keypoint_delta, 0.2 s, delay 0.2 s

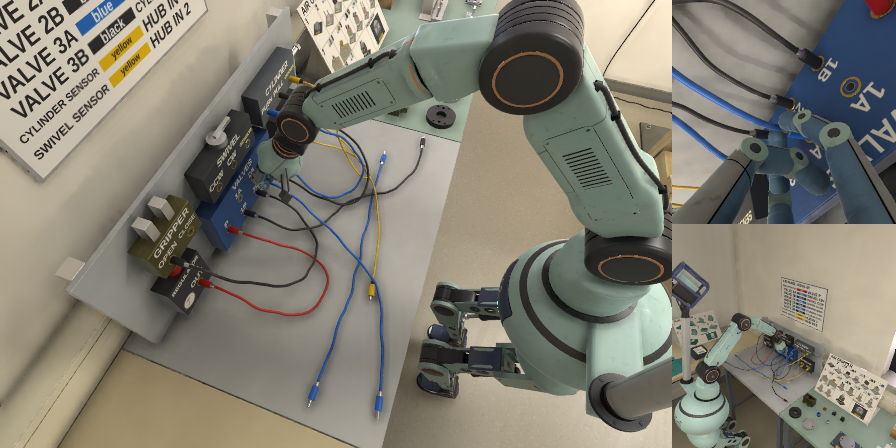R -149 681 521, -39 91 14, -86 -41 31, 15, tips 0 28 101, 9 -2 146, -9 -2 146. Base. Camera 787, 1 86 51, 100 -1 0

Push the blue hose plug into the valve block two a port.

R484499506496498501504502498t500500499i493510498m507510499 B500500500
